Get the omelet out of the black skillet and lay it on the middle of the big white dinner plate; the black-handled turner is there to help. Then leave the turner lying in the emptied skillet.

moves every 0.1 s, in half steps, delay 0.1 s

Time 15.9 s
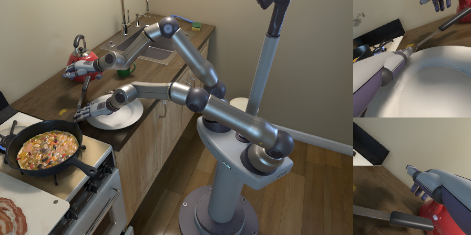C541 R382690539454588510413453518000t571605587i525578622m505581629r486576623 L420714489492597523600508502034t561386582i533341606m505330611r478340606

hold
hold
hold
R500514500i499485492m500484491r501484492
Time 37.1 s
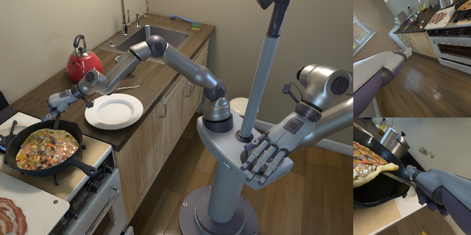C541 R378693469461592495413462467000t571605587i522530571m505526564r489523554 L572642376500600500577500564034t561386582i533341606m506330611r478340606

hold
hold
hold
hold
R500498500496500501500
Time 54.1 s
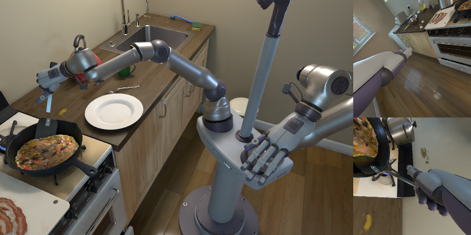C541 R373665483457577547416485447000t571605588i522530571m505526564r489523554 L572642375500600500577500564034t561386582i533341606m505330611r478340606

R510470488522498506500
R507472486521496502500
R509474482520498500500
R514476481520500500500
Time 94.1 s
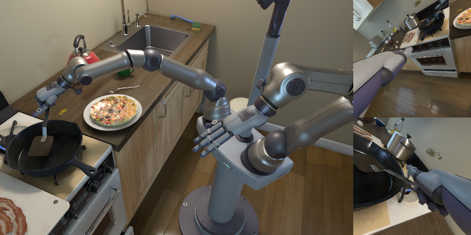C541 R369689470475596489416473453000t571606587i522530570m505526564r489523554 L547647392500600500596500528034t561386582i533341606m505329610r478340606

R498514492496500501500 L500500500
R499504496498500500500
hold
hold
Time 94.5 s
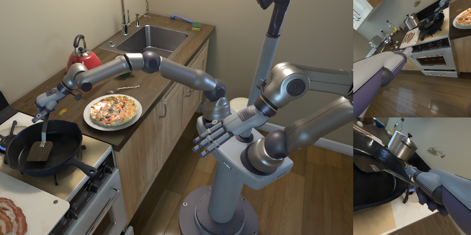C541 R369693467475596487416471454000t571606587i522530570m505526564r489523554 L547647392500600500596500528034t561386582i533341606m506329610r478340606

hold
R502504502
R502508502
R502510502
R502510502498500498500
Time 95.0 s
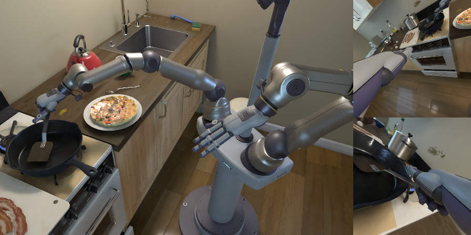C541 R369695468474596487416471454000t571606587i522530570m506526564r489523554 L547647392500600500596500528034t561386582i533341606m506329610r478340606

R503510504
R502512502
R502510502498500500500
R502512502
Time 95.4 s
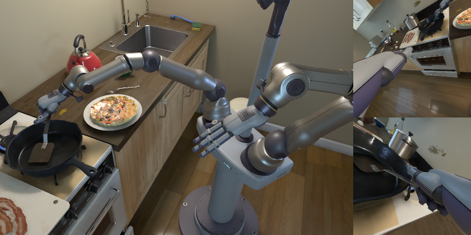C541 R369697468475596486416471454000t571606587i522530570m506526564r489523554 L547647392500600500596500528034t561386582i533341606m505329610r478340606

R500510502
R500510500498500498500
R502506500
R502504500
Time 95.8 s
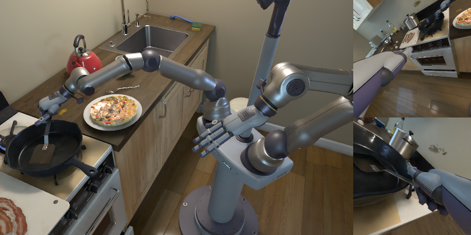C541 R369699468475596485416471455000t571606587i522530570m506526564r489523554 L547647392500600500596500528034t561386582i533341606m505329610r478340606

hold
R500500500
hold
R500500500500500500500i500500495m500501495r500501496
Ri500503513m500503516r500501517
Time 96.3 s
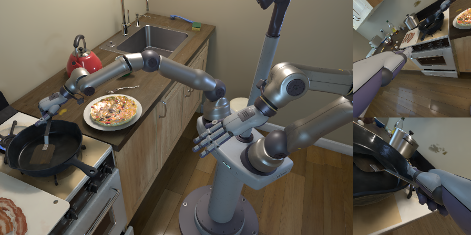C541 R370699468475596485416471455000t571606587i522530570m506526564r489523554 L547647392500600500596500528034t561386582i533341606m506329610r478340606

Ri501526543m500524551r499518551
Ri504562553m500564568r497554569
Ri505561539m500564549r495569553
Rm500553520r496551524
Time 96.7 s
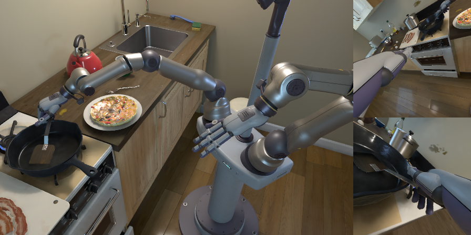C541 R370699468475596485416471455000t571606587i523554611m506547612r489539603 L547647392500600500596500528034t561386582i533341606m505329610r478340606

R500502500i502517502m500525504r498528505
Rm500512501r499511501
hold
hold
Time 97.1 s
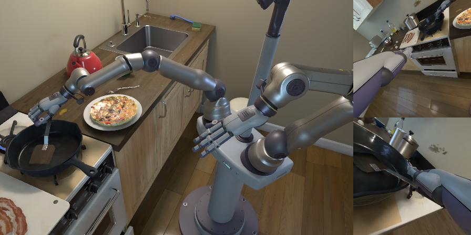C541 R370700468475596485416471455000t571606587i527597626m506601633r484595627 L547647392500600500596500528034t561386582i533341606m505329610r478340606

Ri500501500
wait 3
R500500500t500499501
hold
R498498500
hold
R500498500
R500496502
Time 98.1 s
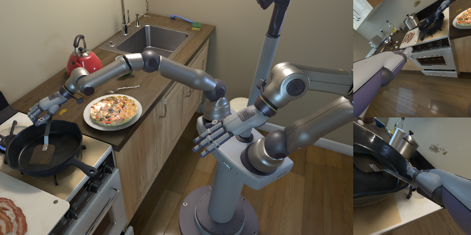C541 R369699468475596485416471455000t571605588i527598626m506602633r484596627 L547647392500600500596500528034t561386582i533341606m506329610r478340606

R498496502
R498496500
R498498500
hold
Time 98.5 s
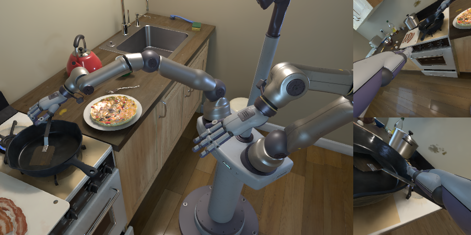C541 R369698468475596485416471455000t571605588i527598626m506602633r484596627 L547647392500600500596500528034t561386582i533341606m506329610r478340606

hold
hold
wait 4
R500490500
R500478502
